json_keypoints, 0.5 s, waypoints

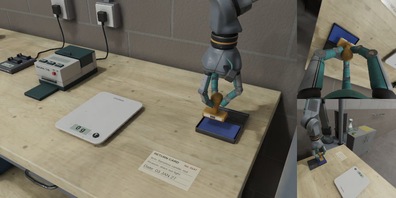R 292 375 95, 0 1 -100, -2 100 1, 20, tips 0 -18 145, 16 9 145, -15 8 145. Camera -325 192 485, 72 46 -52, 52 -85 -3
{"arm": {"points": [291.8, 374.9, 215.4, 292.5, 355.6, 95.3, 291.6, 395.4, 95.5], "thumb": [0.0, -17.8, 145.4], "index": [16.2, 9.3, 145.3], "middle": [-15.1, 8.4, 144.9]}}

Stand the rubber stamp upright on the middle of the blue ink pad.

{"arm": {"points": [291.3, 359.1, 203.8, 291.5, 346.1, 83.8, 290.8, 371.5, 83.8], "thumb": [0.0, -3.7, 138.4], "index": [-1.8, -2.8, 134.3], "middle": [2.0, 0.4, 135.7]}}
